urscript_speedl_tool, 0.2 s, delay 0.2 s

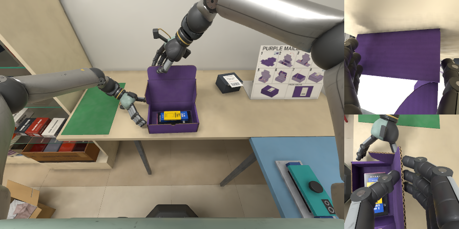R -53 314 514, -58 80 15, -5 -22 98, 0, tips 0 -11 145, 23 9 147, 0 7 147, -23 6 146. L -128 540 463, 77 59 -24, 30 -1 95, 126, tips 0 73 145, 23 -71 147, 0 -71 147, -23 -71 147. Base. Head 0 50. Camera 593, 0 77 64, 100 0 0

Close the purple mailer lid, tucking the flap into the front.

speedl(in_tool([0.002, -0.076, 0.001, -0.76, -0.01, -0.53]), a=5) # right
rq_move(255) # right
set_thumb([0.000, 0.005, -0.001]) # right
set_index([0.000, -0.007, -0.002]) # right
set_middle([0.000, -0.010, 0.000]) # right
set_ring([0.000, -0.007, 0.001]) # right
speedl(in_tool([0.002, 0.001, -0.001, 0.00, 0.00, 0.00]), a=5) # left
rq_move(1) # left
set_thumb([0.000, 0.000, 0.000]) # left
set_index([0.000, 0.000, 0.000]) # left
set_middle([0.000, 0.000, 0.000]) # left
set_ring([0.000, 0.000, 0.000]) # left
set_base([0.000, 0.000, 0.00])
set_head([0.00, 0.00])
